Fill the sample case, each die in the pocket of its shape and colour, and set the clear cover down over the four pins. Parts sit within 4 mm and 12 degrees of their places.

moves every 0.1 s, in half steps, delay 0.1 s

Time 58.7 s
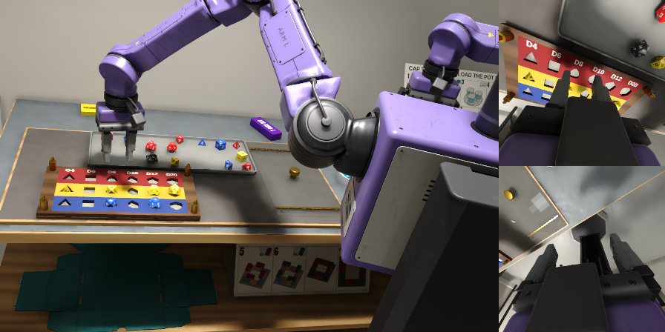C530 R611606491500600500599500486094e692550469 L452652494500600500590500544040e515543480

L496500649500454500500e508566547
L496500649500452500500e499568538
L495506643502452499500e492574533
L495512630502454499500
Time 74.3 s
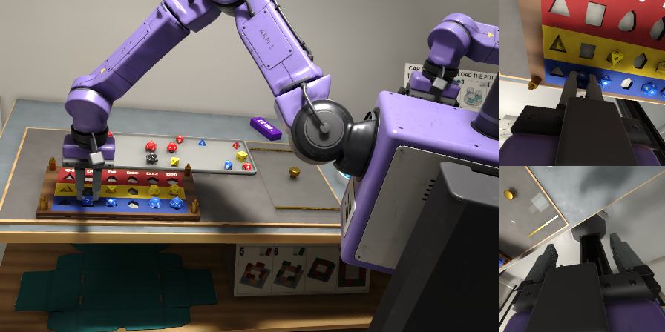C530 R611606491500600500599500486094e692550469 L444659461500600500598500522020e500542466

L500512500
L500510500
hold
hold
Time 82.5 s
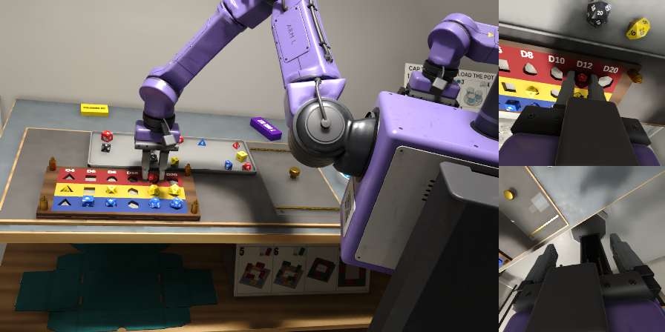C530 R611606491500600500599500486094e692550469 L473660492500600500598500522026e522539480

hold
hold
hold
hold
L500500500500500500510
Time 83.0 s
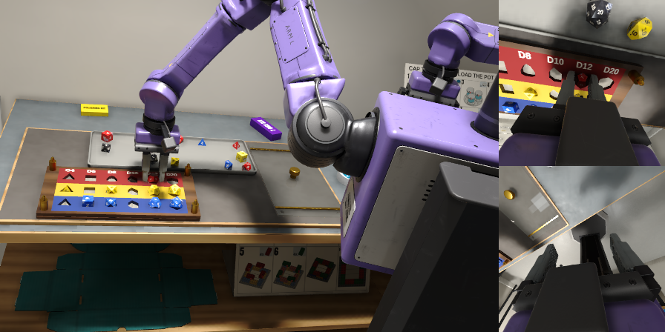C530 R611606491500600500599500485094e692550469 L473661492500600500598500522026e522539480

L500500500500500500507
hold
hold
L500492500
L500482500
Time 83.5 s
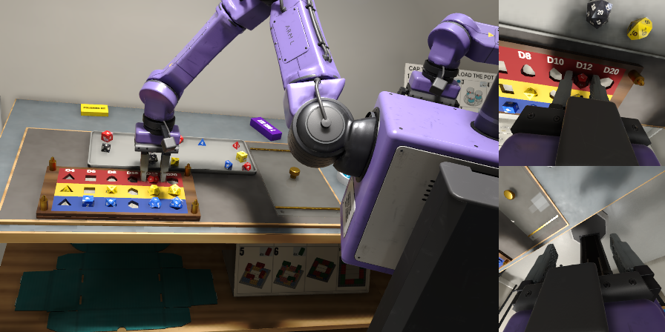C530 R611606491500600500599500486094e692550469 L473661492500600500598500522033e522539480

L497464504500502500500
L493448508500506500500
L480446523500514500500
L461458544500526500500
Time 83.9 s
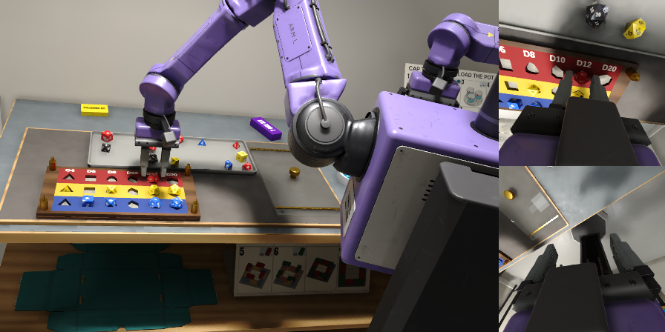C530 R611606491500600500599500486094e692550469 L472657492500600500598500521033e524537479

L442476569500534500500
L425490588500538500500e461546524
L414496601500540500500e452560528
L409498605500542500500
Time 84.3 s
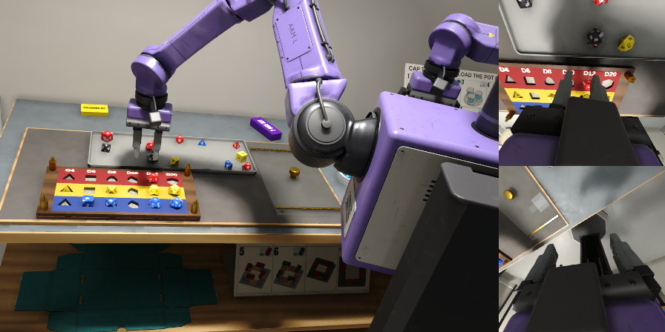C530 R612606491500600500599500486094e692550469 L465652501500600500600500505033e522539480

L408498608501542502500
L408500608501542502500
L409504605501542502500
L414510601501542502500
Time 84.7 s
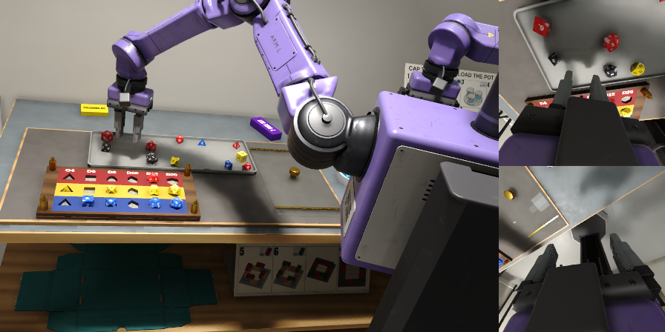C530 R611606491500600500599500486094e692550469 L451651518501600500598499483033e512551484

L426516585503538501500
L442522564503532501500
L461520539503522501500
hold
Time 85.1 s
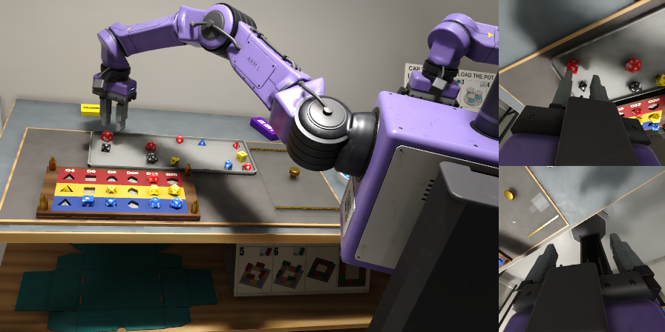C530 R611606492500600500599500486094e692550469 L439654532501600499592499462033e500569484

hold
hold
hold
hold
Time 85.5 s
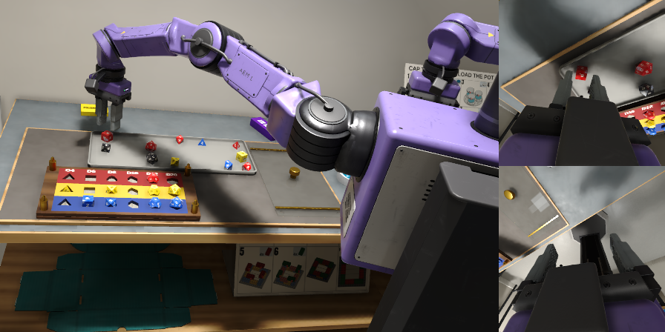C530 R611606491500600500599500486094e692550469 L436655534500600500590500457033e498576483

hold
L500510500
L500520500
L500532500
L500534500
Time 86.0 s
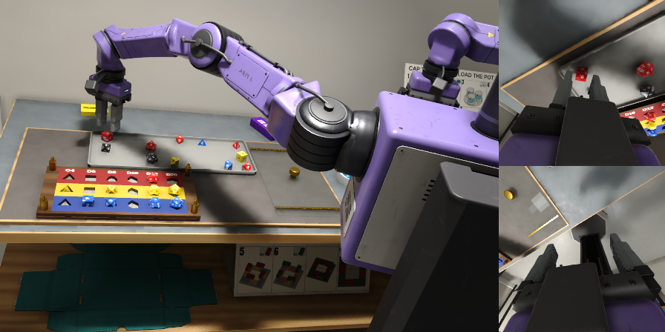C530 R611606491500600500599500486094e692550469 L436657535500600500590500457033e498577483

L500530500
L500522500
hold
L502506499
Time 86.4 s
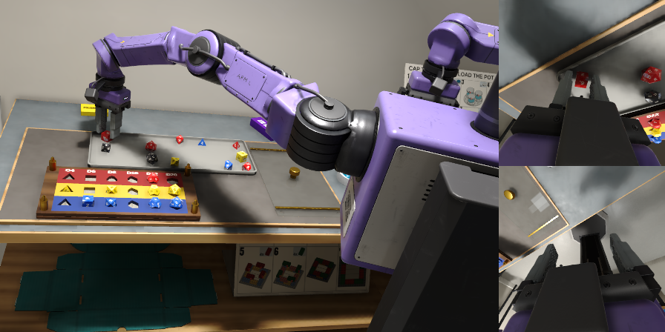C530 R611606491500600500599500486094e692550469 L436662535500600500590500457033e497581483

hold
L500500500501502502483
L500500500
hold
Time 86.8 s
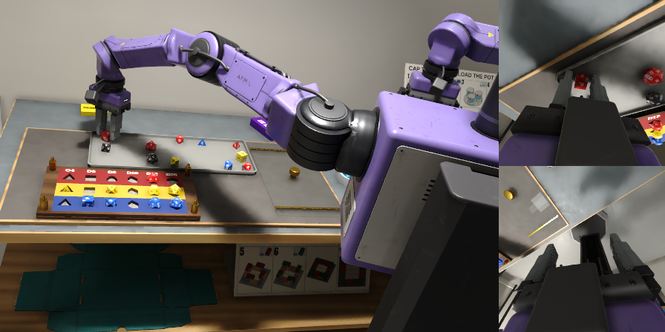C530 R611606491500600500599500485094e692550469 L436662535500600500590500457031e497581483

L502500499500500500500
hold
L500500500500500500495
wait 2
L500488500
L499474498500498500500
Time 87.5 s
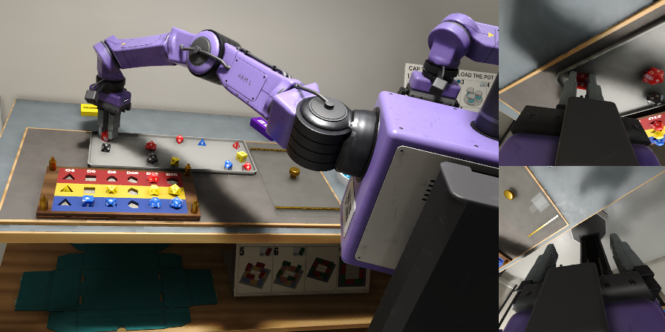C530 R611606491500600500599500486094e692550469 L436662535500600501590501456020e497580484

L501450493500496500500
L502432486500492500500
L505432464499484498500e520418495
L506442439499474498500e523410493
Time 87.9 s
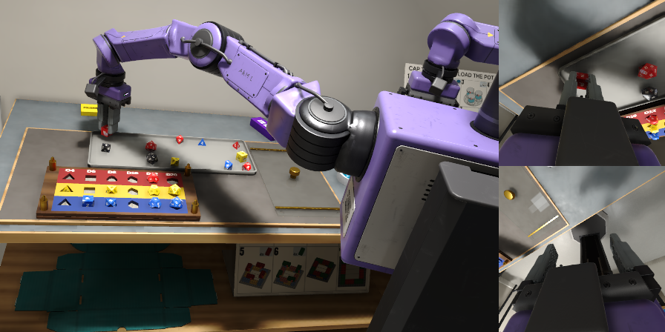C530 R611606491500600500599500486094e692550469 L436657534500600501591501458020e498575483

L505464411499464498500
L505482393500460500500
L507494378498458501500
L507498374498458501500
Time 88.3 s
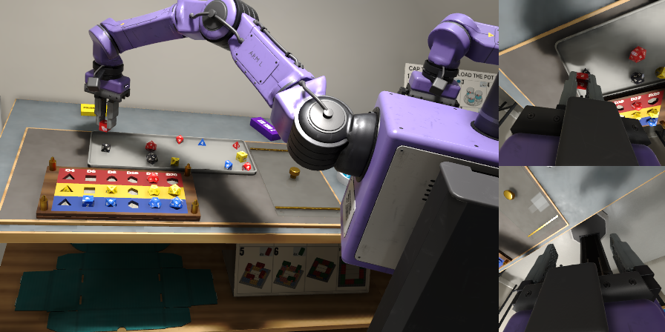C530 R611606491500600500599500485094e692550469 L437649523500600501596500473020e502560482

L509498373497460499500
L508500376499460498500e513450476
L509500378499460498500
L508504385499460498500
